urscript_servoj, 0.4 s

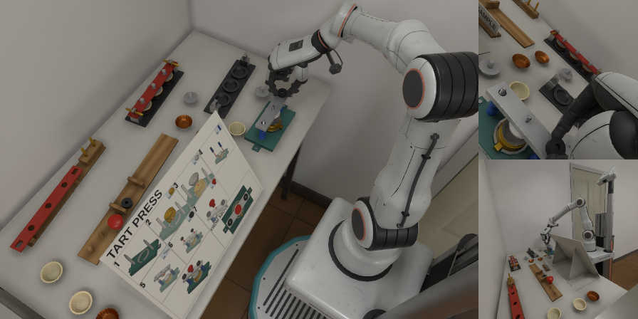R joints 49 7 113 25 66 -113, 472 -271 111, -1 1 -100, 92 38 0, 8, tips 16 46 176, 22 88 178, 9 62 94, -14 58 83, -31 58 75. Torso joints 455. Base. Camera 152 467 973, 29 -45 -84, -83 -56 2
servoj([0.8573, 0.1183, 1.9727, 0.4444, 1.1548, -1.9738])
rq_move(241)
set_thumb([0.016, 0.046, 0.176])
set_index([0.022, 0.088, 0.178])
set_middle([0.009, 0.062, 0.094])
set_ring([-0.014, 0.058, 0.083])
set_little([-0.031, 0.058, 0.075])
set_torso([0.455])
set_base([0.000, 0.000, 0.0000])

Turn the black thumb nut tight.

servoj([0.8098, -0.0225, 2.1296, 0.5247, 0.8009, -1.4927])
rq_move(255)
set_thumb([0.028, 0.081, 0.161])
set_index([0.029, 0.053, 0.163])
set_middle([0.009, 0.063, 0.090])
set_ring([-0.015, 0.060, 0.080])
set_little([-0.031, 0.059, 0.072])
set_base([0.000, 0.000, -0.0003])
